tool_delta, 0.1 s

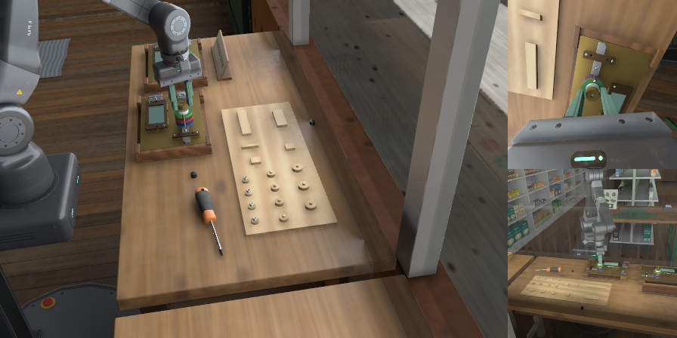R -221 724 1231, 0 100 0, -89 0 -46, 31. Base. Camera 815, -3 61 79, 100 4 0

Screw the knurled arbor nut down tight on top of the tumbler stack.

R500500499500500441500
